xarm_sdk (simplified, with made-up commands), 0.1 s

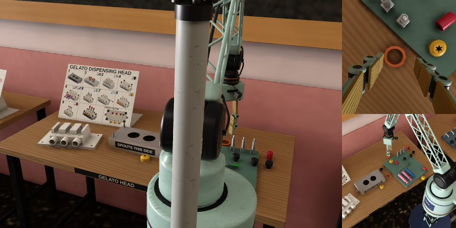R 83 -690 78, 0 0 -100, 76 65 0, 68. Base. Camera -177 715 765, 32 -86 -40, -93 -36 2
arm.set_servo_cartesian([83.5, -690.0, 78.4, 179.8, 0.0, 130.3])
arm.set_gripper_position(328)
base.move(0.0, 0.0, 0.0)

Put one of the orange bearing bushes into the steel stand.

arm.set_servo_cartesian([75.7, -697.0, 50.4, 179.8, 0.1, 130.2])
base.move(0.0, 0.1, 0.0)
